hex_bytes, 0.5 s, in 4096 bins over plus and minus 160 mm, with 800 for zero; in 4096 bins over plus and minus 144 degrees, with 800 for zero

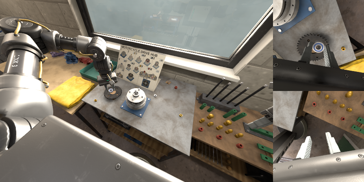R 477 354 136, 0 100 0, 98 0 18, 39. L -180 471 425, -1 100 0, -94 -1 -34, 30. Base. Head 22 49. Camera 605, 0 75 66, 100 0 0

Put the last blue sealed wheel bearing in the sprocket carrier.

800800800800800800A5DA7438556D804801800FFF800800800800800
